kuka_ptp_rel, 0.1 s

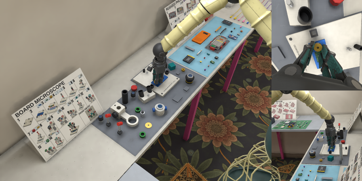R joints 129 32 13 96 -47 -43 -8, 771 -387 54, 0 0 -100, 49 -87 0, 23. Torso joints 580. Camera 677 793 1204, 13 -67 -73, -98 -20 0

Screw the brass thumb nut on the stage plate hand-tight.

PTP_REL {A1 0.30, A2 -2.41, A3 -2.23, A4 -0.02, A5 4.40, A6 1.41, A7 10.00}
GRIP(15.8)
